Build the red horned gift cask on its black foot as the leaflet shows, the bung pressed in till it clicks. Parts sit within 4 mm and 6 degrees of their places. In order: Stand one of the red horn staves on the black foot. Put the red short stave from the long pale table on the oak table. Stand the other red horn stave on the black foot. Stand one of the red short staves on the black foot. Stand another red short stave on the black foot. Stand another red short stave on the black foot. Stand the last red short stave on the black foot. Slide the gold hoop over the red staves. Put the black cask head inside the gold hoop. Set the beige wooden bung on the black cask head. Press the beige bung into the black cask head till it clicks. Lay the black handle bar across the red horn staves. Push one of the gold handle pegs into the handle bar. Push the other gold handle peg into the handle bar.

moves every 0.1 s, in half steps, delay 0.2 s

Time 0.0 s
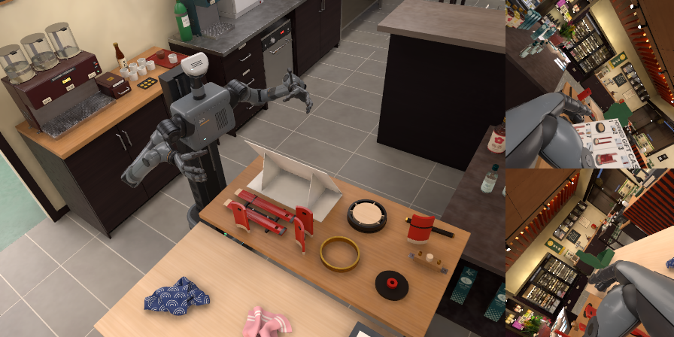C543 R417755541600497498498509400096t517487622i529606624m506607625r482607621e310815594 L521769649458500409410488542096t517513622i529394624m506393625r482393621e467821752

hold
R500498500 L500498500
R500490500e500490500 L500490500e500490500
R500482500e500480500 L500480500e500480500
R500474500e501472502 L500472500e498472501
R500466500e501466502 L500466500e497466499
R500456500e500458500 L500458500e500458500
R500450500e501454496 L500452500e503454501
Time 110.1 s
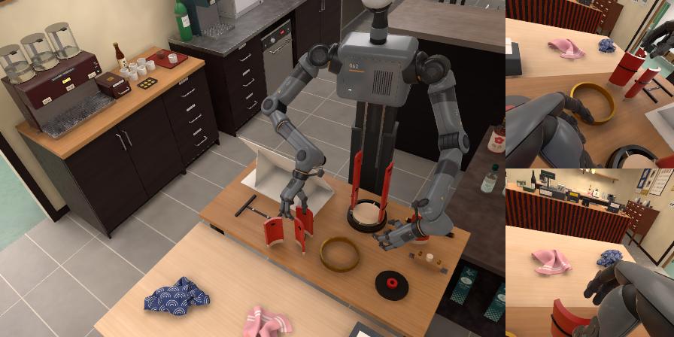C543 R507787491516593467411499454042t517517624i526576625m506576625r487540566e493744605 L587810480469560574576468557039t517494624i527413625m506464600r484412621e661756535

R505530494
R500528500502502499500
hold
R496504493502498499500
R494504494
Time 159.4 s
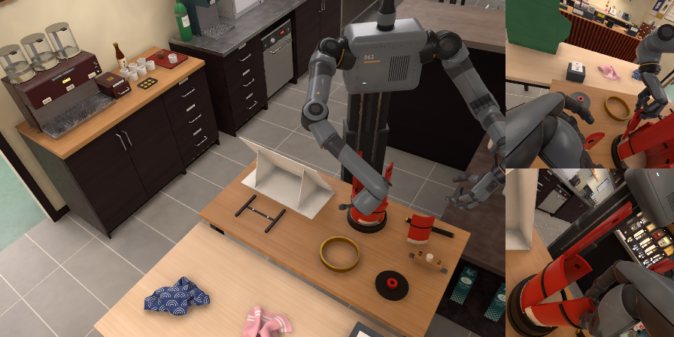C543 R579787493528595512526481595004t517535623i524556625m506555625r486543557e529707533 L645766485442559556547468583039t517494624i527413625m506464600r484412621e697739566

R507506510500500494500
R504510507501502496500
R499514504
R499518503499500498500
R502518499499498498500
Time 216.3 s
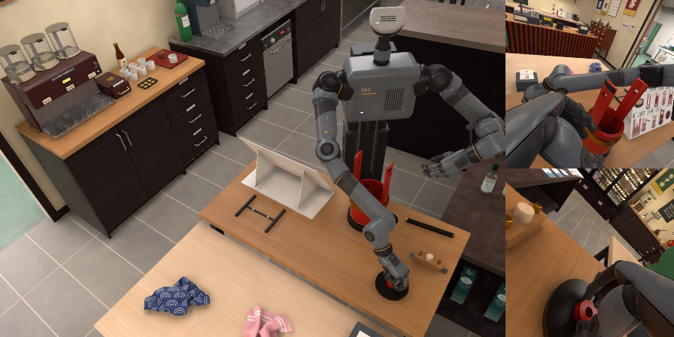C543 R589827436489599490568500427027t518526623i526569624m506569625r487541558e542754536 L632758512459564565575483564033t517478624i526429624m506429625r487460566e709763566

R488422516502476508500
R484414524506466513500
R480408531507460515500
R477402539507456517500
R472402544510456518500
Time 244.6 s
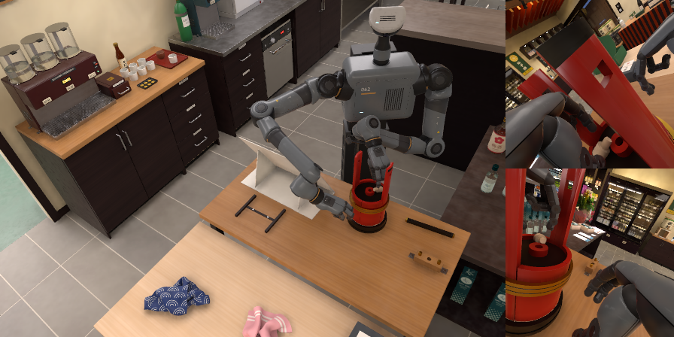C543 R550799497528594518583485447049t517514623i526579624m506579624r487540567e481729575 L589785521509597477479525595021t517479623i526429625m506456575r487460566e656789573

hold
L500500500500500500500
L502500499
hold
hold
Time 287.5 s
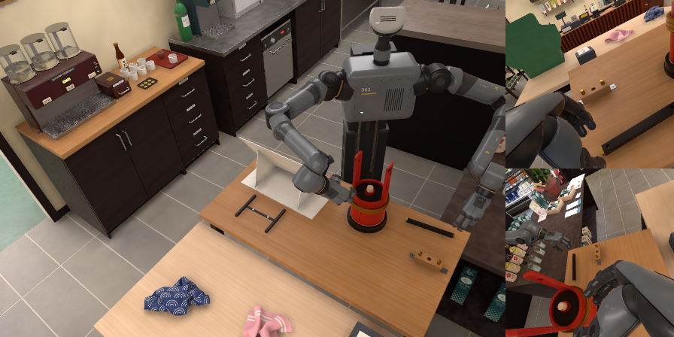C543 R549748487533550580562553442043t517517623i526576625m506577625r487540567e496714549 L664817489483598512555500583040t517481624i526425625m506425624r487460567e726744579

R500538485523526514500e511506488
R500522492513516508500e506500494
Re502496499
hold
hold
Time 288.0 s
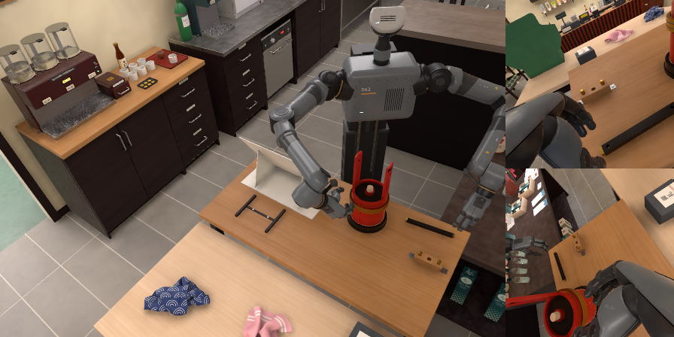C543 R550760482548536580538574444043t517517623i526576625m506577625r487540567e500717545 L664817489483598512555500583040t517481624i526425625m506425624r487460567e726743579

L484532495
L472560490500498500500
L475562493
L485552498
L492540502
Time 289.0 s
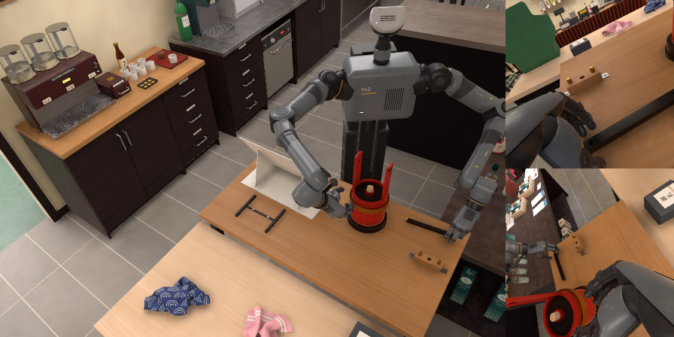C543 R550760482548536580538573444043t517517623i526576625m506577625r487540567e500717545 L658834489483598512555500584040t517481624i526425625m506425624r487460567e720755577

Lt500495500i500505500m500505500
hold
Li500505500m500505500
Lt500496500i500505500m500505500
Lt500496500i500505500m500505500
Lt500496500i500505500m500505500
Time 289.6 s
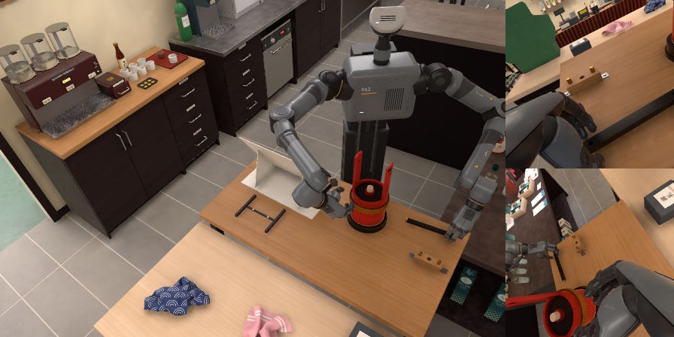C543 R550760482548536580538573444043t517517623i526576625m506577625r487540567e500717545 L658834489483598512555500584031t517477624i526429625m506430624r487460567e720755577

Lt500496500i500505500m500505500
Lt500496500i500505500m500505500
Lt500496500i500505500m500505500
Lt500495500i499505500m500505500
Lt499495500i499505500m500505500
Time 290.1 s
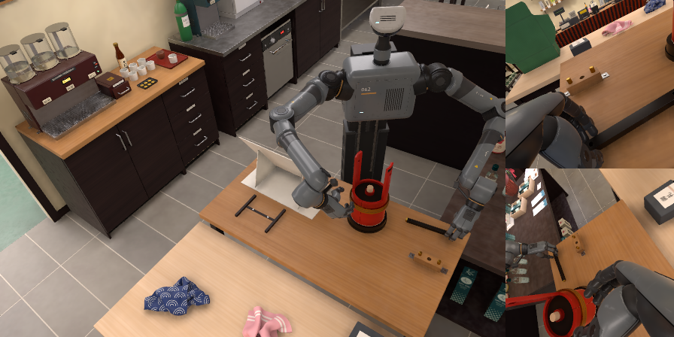C543 R550760482548536580538573444043t517517623i526576625m506577625r487540567e500717545 L658834489483598512555500584018t517472624i525437625m506437625r487460567e720755577

L500500500t500496499i500503499m500502499
Lt501486495i499507497m500506497r500500497
Lt503477491i499511495m500510494
Lt503474490i499512495m500511494r500500497
Li499513495m500512494r500500497
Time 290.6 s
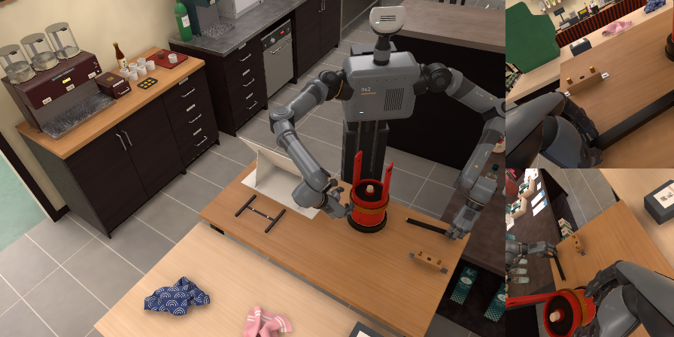C543 R550760482548536580538573444043t517517623i526576625m506577625r487540567e500717545 L658834488483598512555500584012t517469624i525441625m506441625r487460566e720755577

Lr500500497
Lr500500497
Lr500500497
L500490500
L500472500r500499497
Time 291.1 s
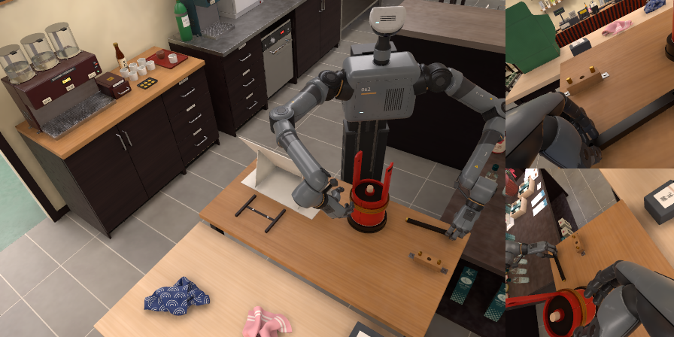C543 R550760482548536580538573444043t517517623i526576625m506577625r487540567e500717545 L658834488483598512555500584010t517468623i525441624m506441624r487460561e720755577

L498454501
L496442499
L496432493498498501500r500499499
L498420482497496499500
L497412476497498497500m500514493r500499499
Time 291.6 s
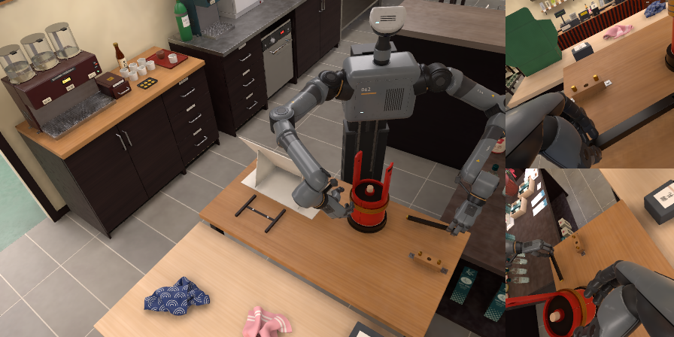C543 R550760482548536580538573444043t517517623i526576625m506577625r487540567e500717545 L658825488483598511554500584010t517468623i525441624m506441624r487459558e722751577

L489406472
L481402472499506498500t500481492i500504499m500517492
L471400475501512497500t499482493i500504498m500516492
L465400482501512496500
L460402485
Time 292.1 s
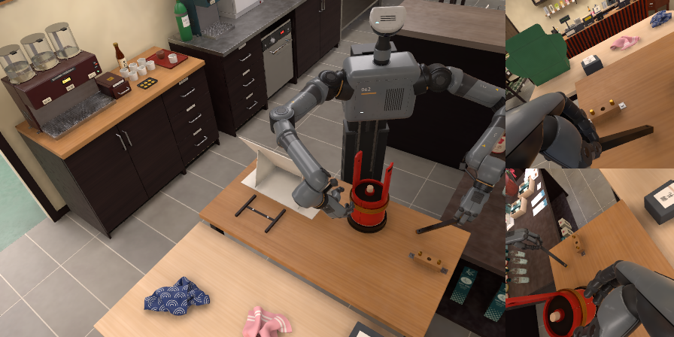C543 R550760482548536580538573444043t517517623i526576625m506577625r487540567e500717545 L656800482484598509554501584001t520462622i524450621m506440625r486457557e724743573

L459406490498504501500
L456410495501504502500
L455420497503502503500
L456432499504502505500
L459446502503502503500
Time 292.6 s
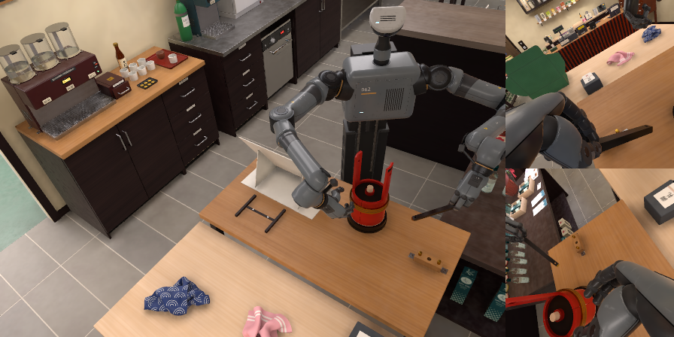C543 R550760482548536580538573444043t517517623i526576625m506577625r487540567e500717545 L645773478486599510560500580001t520462622i524450621m506440625r486457557e721737563

L461460508t498483493i500505499m500517492
L469474510e490490480
L485490505e498492492
hold
L502500499
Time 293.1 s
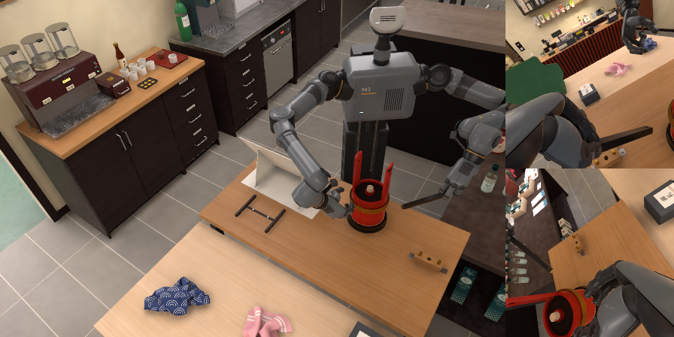C543 R550760482548536580538573444043t517517623i526576625m506577625r487540567e500717545 L633760479485598512561500579001t519462622i524450622m506440625r486457557e718734555

R500500500
hold
L501502502t497482493
L504516505499502503500
L506530506495504506500
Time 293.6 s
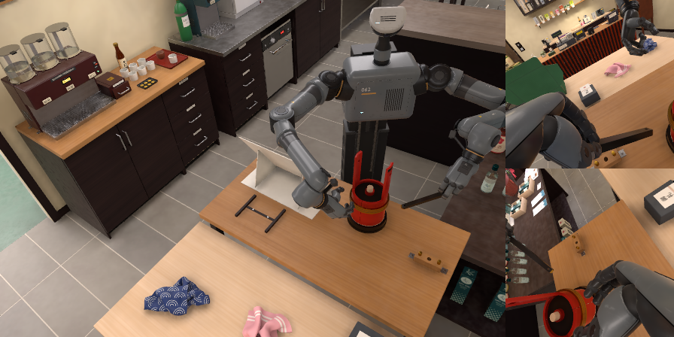C543 R550760482548536580538573444043t517517623i526576625m506577625r487540567e500717545 L633760479484598512561500579001t519463622i524451622m506441625r486457557e718734555

L511544509494504508500
L514554512493504511500
L516568516489506512500
L517578515488506514500
L520584517488506514500
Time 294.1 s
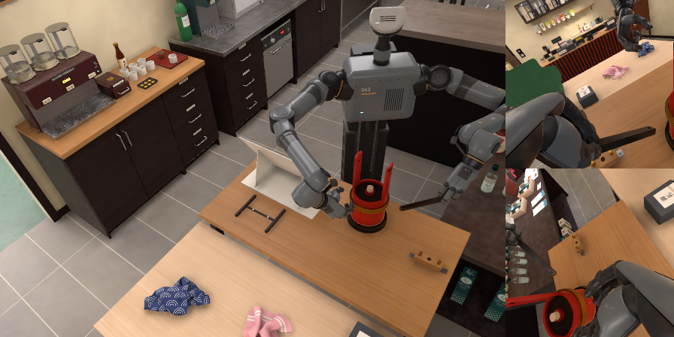C543 R550760482548536580538573444043t517517623i526576625m506576625r487540567e500717545 L635769481479597509563507577001t518464623i524451622m506440625r486457557e721737562

L521588519488506514500
L522588516488508514500
L523588514490506516500m500518491
L525588505498504521500
L530588495504502526500
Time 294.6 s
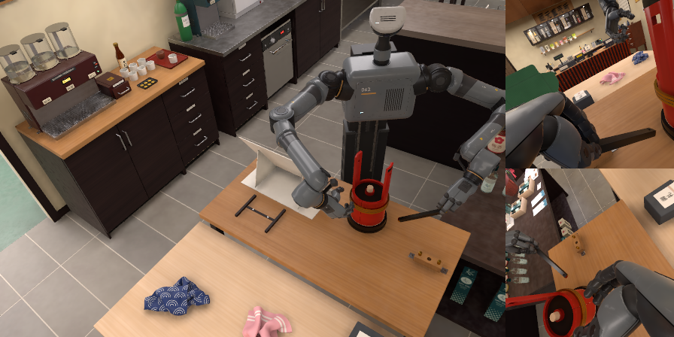C543 R550760482548536580538573444043t517517623i526576625m506577625r487540567e500717545 L640790485468595500566522572001t518464623i524451622m506440625r486457557e724746575

L528576489509500529500
L527566492509500529500
L525558492509500529500
L523556493509500529500
L518552492509500529500
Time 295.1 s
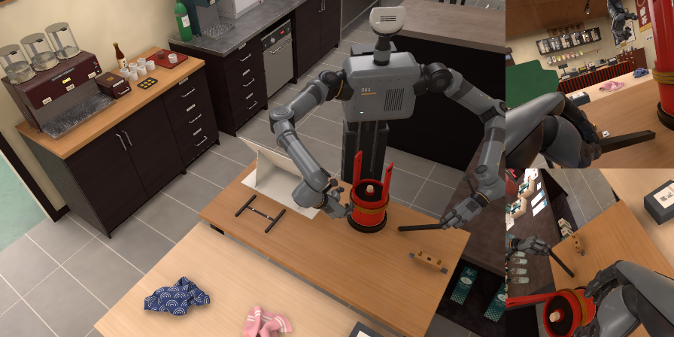C543 R550760482548536580538573444043t517517623i526576625m506577625r487540567e500717545 L647815485445583503559537572001t518464623i524451622m506440625r486457557e717761580

L517550493509500529500
L513546496508500525500
L510542497507500523500
L508534498506500519500
L506524498504500513500
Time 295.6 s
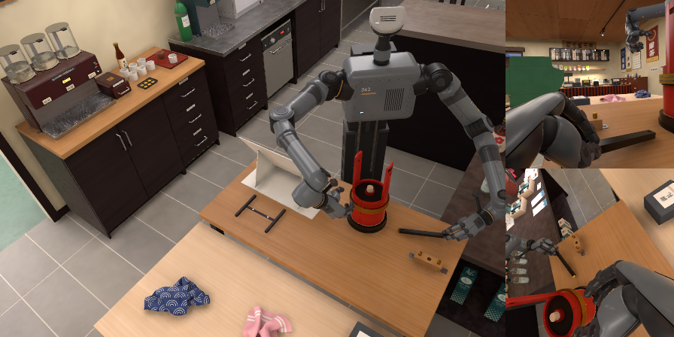C543 R550760482548536580538573444043t517517623i526576625m506577625r487540567e500717545 L651828483424565509548546575001t518464623i524451622m506440625r486457557e704774575

L502514499504500507500
hold
hold
hold
L503502501t499491497i500502499m500510495
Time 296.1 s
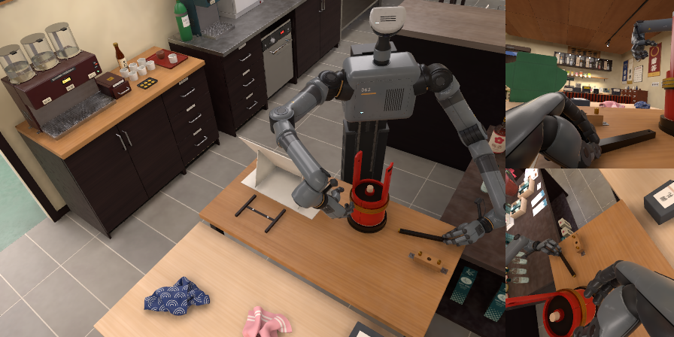C543 R550760482548536580538573444043t517517623i526576625m506577625r487540567e500717545 L652834483417555512542548577001t518464623i524451622m506440625r486457556e697776570

L502504499t501500500i500501500m500501500
Lt500501500i500499500m500499500
Lt499502500i500498500m500499500
Lt499502500i500497500m500498500
Lt499502499i500497500m500498499
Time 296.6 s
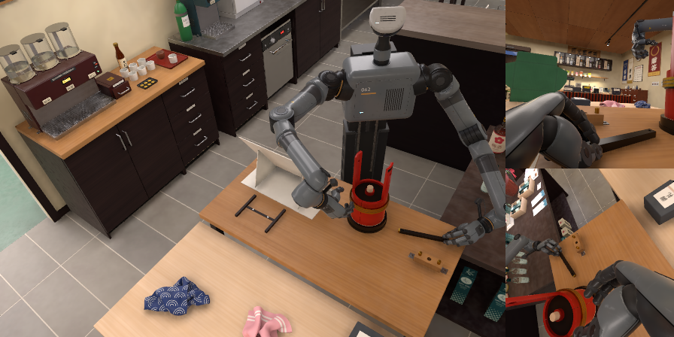C543 R550760482548536580538573444043t517517623i526576625m506577625r487540567e500717545 L652834483417555512542547577005t519465623i524451622m506438626r486457556e697776569

Lt499509500i501488502m500493499r500501504
Lt498511500i501486502r500502506
Lt498512501i501488502m500496500r500502507
L501502502t497511501i501493501r500501505
Lt497511502m500501500r500500504
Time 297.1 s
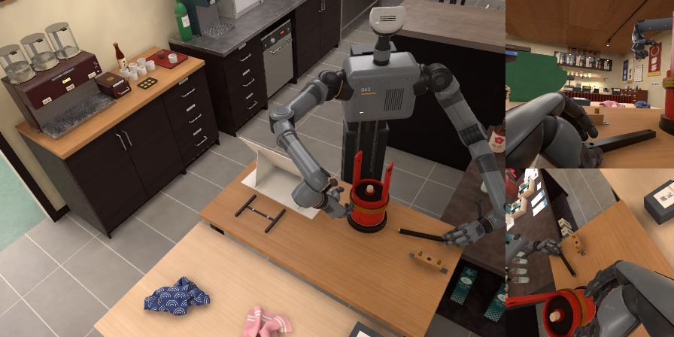C543 R550760482548536580538573444043t517517623i526576625m506577625r487540567e500717545 L652834483417555512542548577020t518470622i525437624m506432625r487459561e697776569

Lt497511502
L501502502t497515502i500495501m500497500r500500502
L501490504499500496500t497519501i501493500m500494500
L502478508501498491500t497519501
L500480506502492480500t497515500i500497500e544484539
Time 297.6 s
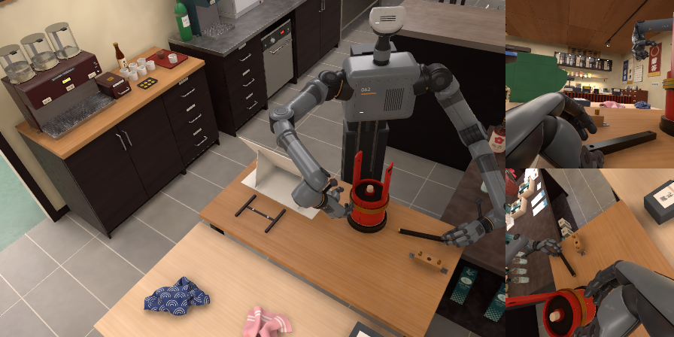C543 R550760482548536580538573444043t517517623i526576625m506577625r487540567e500717545 L652833483417555511542548577029t518476623i526430625m506430625r487460566e697776569

L495488504504490472500t499503500e549474537
L493490504503488470500t501492500e549468531
L492492502503488470500t502489500e546462521
L494494502504488467500e545454509
L494496502504488467500
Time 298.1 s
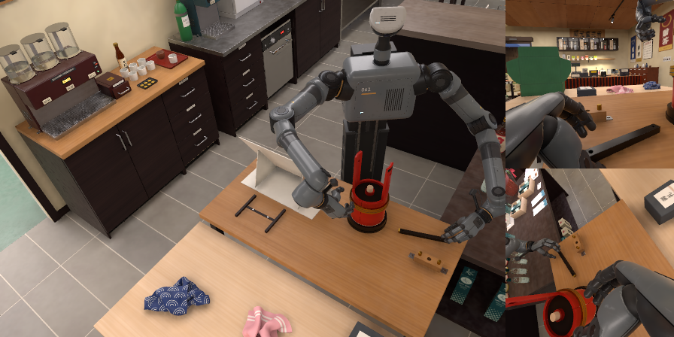C543 R550760482548536580538573444043t517517623i526576625m506577625r487540567e500717545 L652830484431572507545535582045t516487624i526426625m506426625r487460567e708771578

L494496502502488468500t500498500
L494496502503488470500
L494494502504488472500
L492494502504490472500
L492496500503490470500
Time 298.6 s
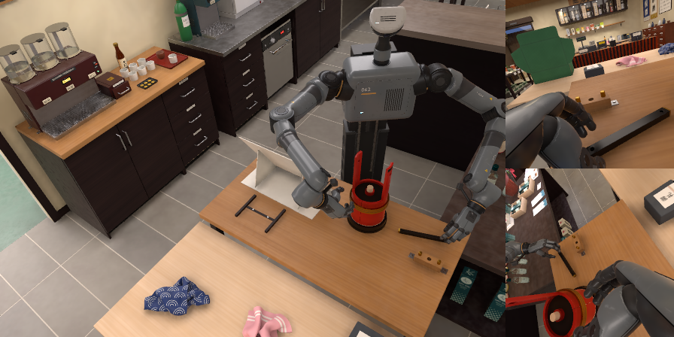C543 R550760482548536580538573444043t517517623i526576625m506577625r487540567e500717545 L652829484454588504545520587039t517481624i526426625m506426625r487460567e719756576

L494496500502488468500e484532509
L496496499502486468500
L497496497502488468500
L499498496502492479500
L499498498
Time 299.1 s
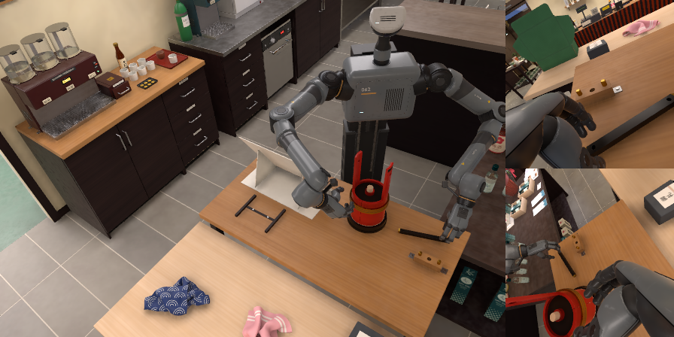C543 R550760482548536580538573444043t517517623i526576625m506577625r487540567e500717545 L651828484483599504538503593038t517481624i526426625m506426625r487460567e718759577

L500500500499500498500
hold
hold
L497512497
L496524493500502500500
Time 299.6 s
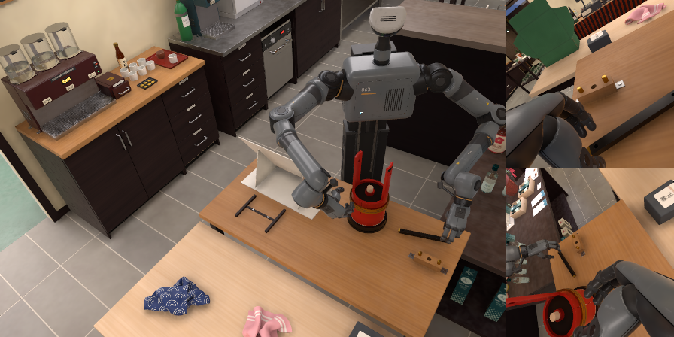C543 R550760482548536580538573444043t517517623i526576625m506577625r487540567e500717545 L651828484490599504536500593038t517481624i526426625m506426625r487460567e716761576

L498528494
L499526498
L500518500
hold
hold
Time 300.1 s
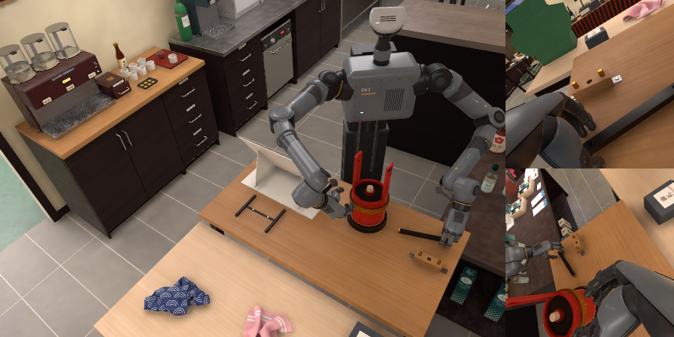C543 R550760482548536580538573444043t517517623i526576625m506577625r487540567e500717545 L650834483490599504537500593038t517481624i526426625m506426625r487460567e714764576

hold
L500502500
L500504500
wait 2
Lt500495500i500505500m500504500
hold
Lt500495500i499505500m500504500
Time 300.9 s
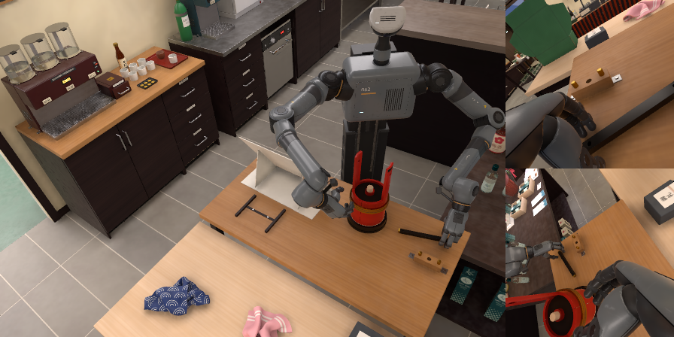C543 R550760482548536580538573444043t517517623i526576625m506577625r487540567e500717545 L650835483490599503537501593038t517481624i526426625m506427624r487460567e713764576

Lt500495500i499505500m500504501
Lt500495500i499505500m500504501
Lt500495500i499506500m500504500
Lt500496500i499506500m500505500
Lt500495500i499506500m500505500
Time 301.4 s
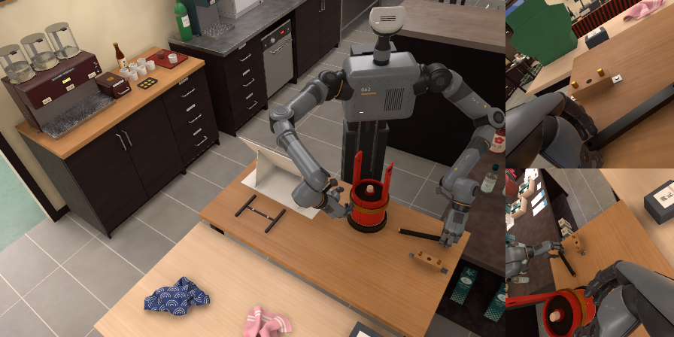C543 R550760482548536580538573444043t517517623i526576625m506577625r487540567e500717545 L650834482490599503537501593023t517473624i525435625m506432625r487460567e713764576

Lt500495500i499506500m500505500
Lt500500499i500501500m500505500
Lt500501499i500501499m500505500
Lm500505500
Lm500505500
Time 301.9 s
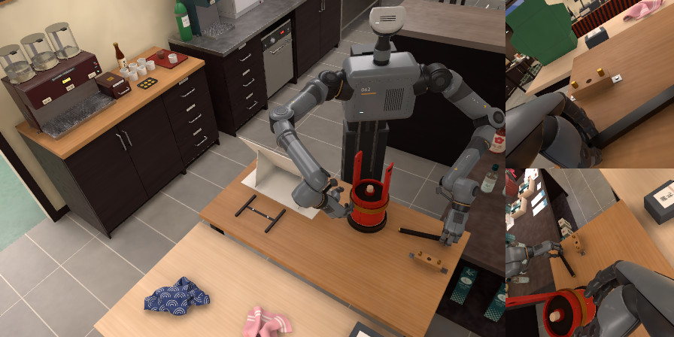C543 R550760482548536580538573444043t517517623i526576625m506577625r487540567e500717545 L650835483490599503537501593014t517470624i525440625m506439624r487460567e713764576

Lt501495499i500503499m500501499
Lt502484496i499508498m500504498r500500498
Lt503475492i499512496m500508496r500500497
Lt503475491i499513495m500510495
Lt503475491i499514495m500511495r500500497
